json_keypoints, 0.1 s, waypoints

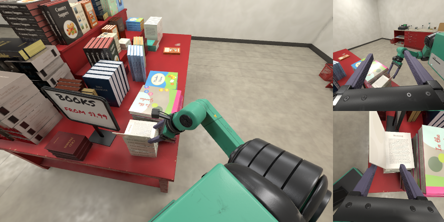R 389 -172 272, 51 33 -80, 64 -77 9, 58. L 394 97 621, -3 -100 -7, -100 3 1, 80. Camera 116 -45 754, 54 -38 -75, -58 -82 0
{"right": {"points": [328.1, -211.2, 367.3, 363.9, -141.7, 268.2, 413.6, -201.5, 275.0]}, "left": {"points": [397.3, 216.6, 629.4, 343.5, 98.5, 621.4, 443.5, 95.4, 620.5]}}

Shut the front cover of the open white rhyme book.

{"right": {"points": [332.5, -206.1, 367.9, 379.2, -141.0, 273.0, 409.3, -197.4, 270.7]}, "left": {"points": [397.3, 216.6, 629.3, 343.6, 98.6, 621.3, 443.5, 95.4, 620.5]}}
